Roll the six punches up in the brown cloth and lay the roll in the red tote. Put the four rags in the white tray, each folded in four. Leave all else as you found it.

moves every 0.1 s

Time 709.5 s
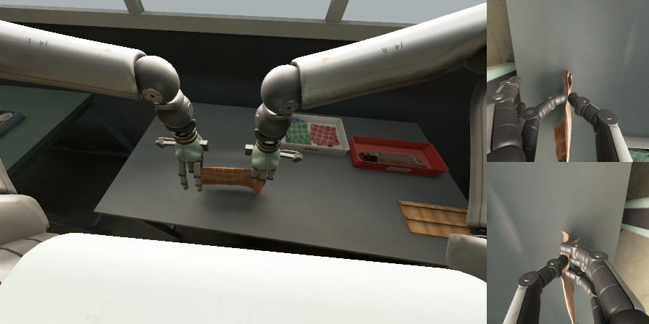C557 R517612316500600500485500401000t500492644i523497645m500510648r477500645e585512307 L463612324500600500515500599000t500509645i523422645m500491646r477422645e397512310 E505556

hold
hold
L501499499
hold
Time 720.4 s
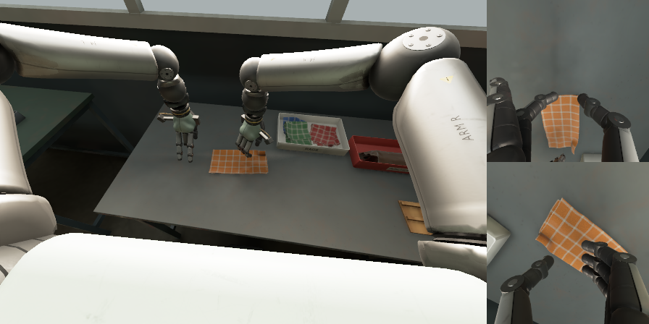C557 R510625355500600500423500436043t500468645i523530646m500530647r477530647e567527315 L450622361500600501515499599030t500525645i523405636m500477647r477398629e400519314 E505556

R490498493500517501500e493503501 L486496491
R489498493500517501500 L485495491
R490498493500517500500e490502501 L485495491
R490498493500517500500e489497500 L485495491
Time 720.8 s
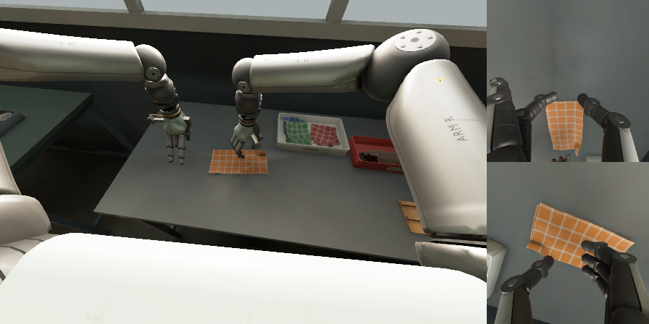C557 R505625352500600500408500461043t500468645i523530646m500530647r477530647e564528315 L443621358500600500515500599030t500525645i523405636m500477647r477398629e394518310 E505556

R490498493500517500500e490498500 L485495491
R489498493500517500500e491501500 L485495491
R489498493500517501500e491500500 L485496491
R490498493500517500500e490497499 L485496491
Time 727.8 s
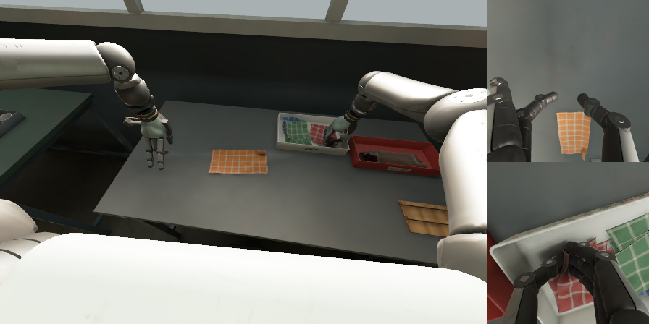C557 R606643378486599502407487535004t500484646i523506647m500506647r477506647e603545305 L428617351500600500515500599030t500525645i523405636m500477647r477398629e382519300 E505556

Ri500495500r500494500
Rt500505498i500499499m500497499r500499499
Rt500509497i500498498m500496498r500498498
Rt500513496i500497498m500494497r500497498
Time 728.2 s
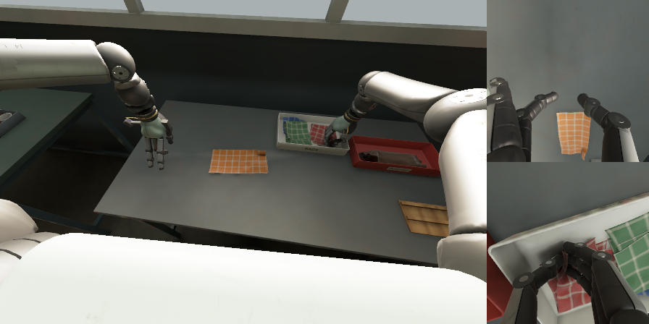C557 R606643378486599502407486535002t500485645i523501646m500505648r477502646e603545305 L428617351500600500515500599030t500525645i523405636m500477647r477398629e382519300 E505556

hold
Rt500511496r500497499
hold
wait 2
R498497498500499497500
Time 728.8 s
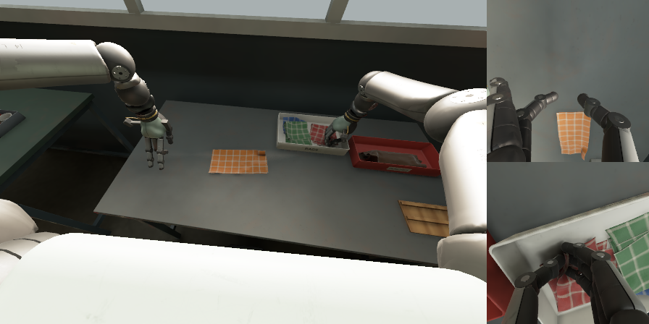C557 R606643378487599502407487535001t500487645i523499645m500506648r477501645e603545305 L428617351500600500515500599030t500525645i523405636m500477647r477398629e382519300 E505556

R498493498500498495500
R499491499499498493500m500491496
R501491498499498492500
R503491498499497492500e490500507
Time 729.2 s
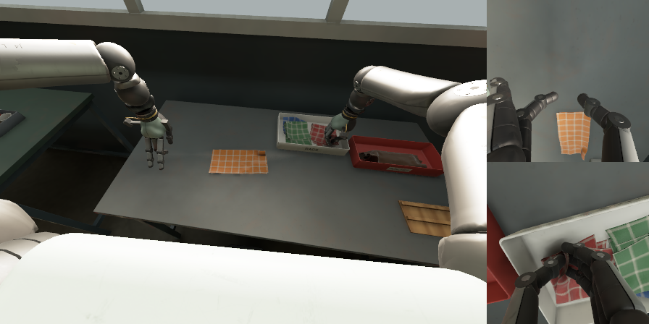C557 R606640378497600501405497532001t500488645i523499645m500506648r477501645e602542306 L428617351500600500515500599030t500525645i523405636m500477647r477398629e382519299 E505556

R505492498499496492500e488503505
R505493498498495492500
R506493498498495491500
R507495498499495491500
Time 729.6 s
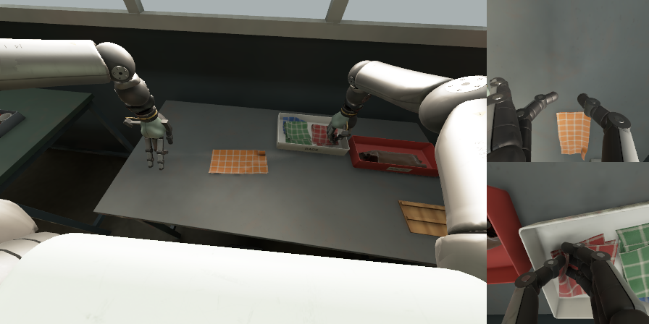C557 R609637377509600498404510525001t500488645i523499645m500506648r477501645e598541307 L428617351500600500515500599030t500525645i523405636m500477647r477398629e382519299 E505556

R507498498498494491500
R509499498498494491500
R508500498498494492500i500499500
R508501498498493492500
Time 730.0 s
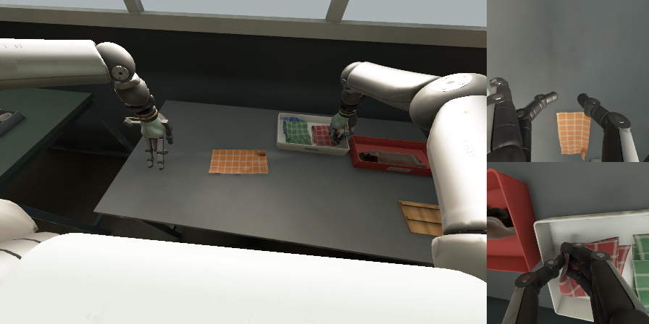C557 R613637377522598497404522516001t500488645i523499645m500506648r477501646e594541309 L428617351500600500515500599030t500525645i523405636m500477647r477398629e382519299 E505556

R507501498498494493500
R504501498498496496500
R502500498499499498500
hold
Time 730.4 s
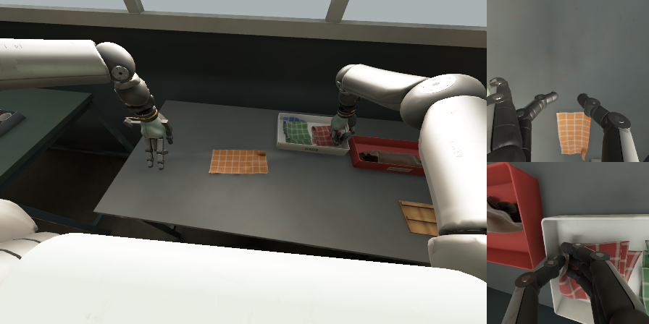C557 R614638377527596496404528510001t500488645i523498645m500506648r477501645e591542311 L428617351500600500515500599030t500525645i523405636m500477647r477398629e382519299 E505556

hold
hold
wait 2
R498501499501500501500
R497503499
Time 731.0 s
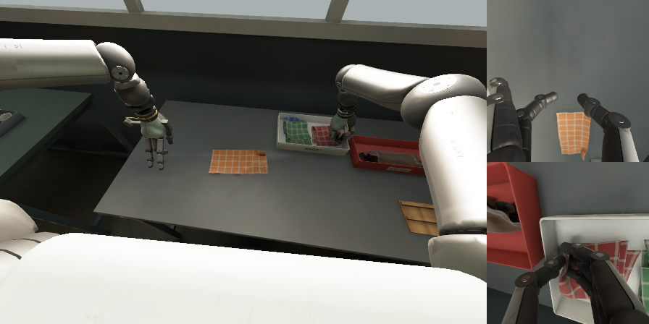C557 R614638378527596496404527511001t500488645i523498645m500506648r477501645e591542311 L428617351500600500515500599030t500525645i523405636m500477647r477398629e382519299 E505556

R496504499500500501500
R496503500500500501500
R496504500
R497504500501500501500
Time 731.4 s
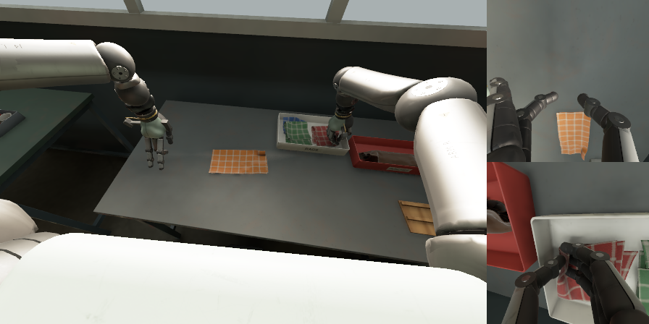C557 R612640378526597496404526511001t500488645i523498645m500506648r477500645e590543311 L428617351500600500515500599030t500525645i523405636m500477647r477398629e382519299 E505556

R498505499501500502500
R499505499
R500503498500500501500
hold
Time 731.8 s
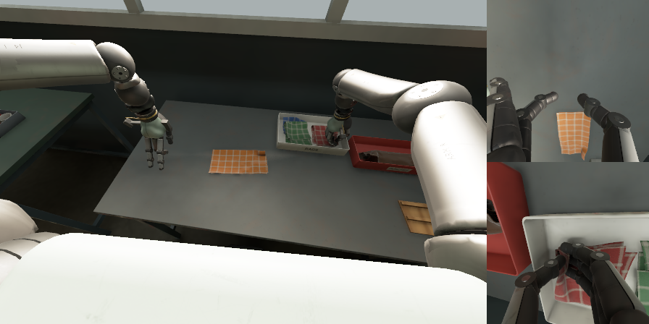C557 R611642379524597497404524511001t500488645i523498645m500506648r477500645e590545311 L428617351500600500515500599030t500525645i523405636m500477647r477398629e382519299 E505556

R501499498t500509496
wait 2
Rt500504498i500505501m500497498r500503500
R501498498t500496500i500515502m500507499r500513501
R501497498t500490500i500518501m500513499r500518501
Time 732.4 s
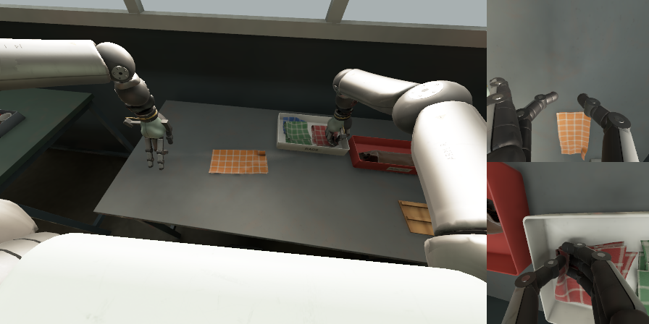C557 R612642379524597497404524511002t500488644i523503646m500508647r477504646e590545311 L428617351500600500515500599030t500525645i523405636m500477647r477398629e382519299 E505556

R501497498t500488501i500518501m500514499r500517501
R501497498t500491501m500510500
R501497497
R501497497i500503500
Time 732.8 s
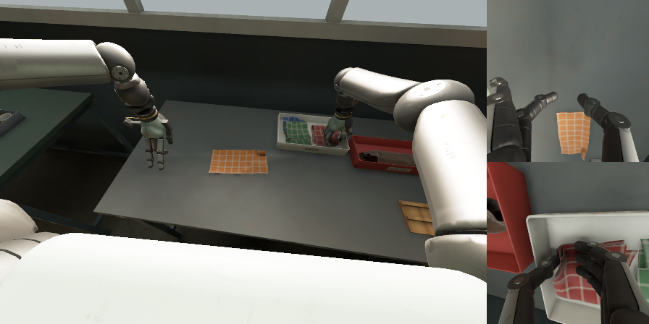C557 R612641379524597497404524511025t500478645i523520647m500520647r477520647e590544311 L428617351500600500515500599030t500525645i523405636m500477647r477398629e382519299 E505556

Rr500501500
R501498498
R501497498
hold
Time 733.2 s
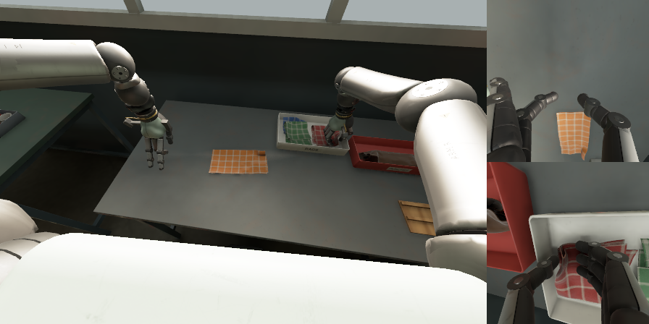C557 R612641379524597497404524511026t500477645i523521646m500521647r477521647e590544311 L428617351500600500515500599030t500525645i523405636m500477647r477398629e382519299 E505556

hold
hold
R501495497
R501490497500500501500
R501487498
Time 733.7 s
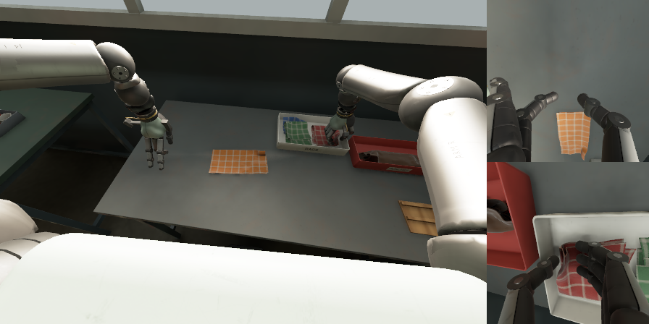C557 R613639378524597497404524511026t500477645i523521646m500521647r477521647e591542310 L428617351500600500515500599030t500525645i523405636m500477647r477398629e382519299 E505556

R500487498500500501500
R497487498500500503500
R492485498501500504500
R483480498501500507500
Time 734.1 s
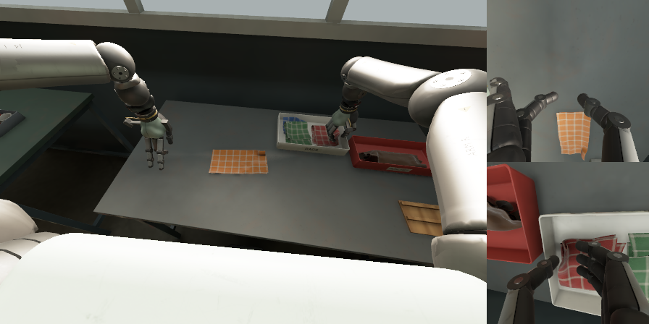C557 R612634379521598497403521511026t500477645i523521646m500521647r477521647e593538309 L428617351500600500515500599030t500525645i523405636m500477647r477398629e382519299 E505556

R473478499501500509500
R462485501501500508500
R454494502501500506500
R450499503500500505500
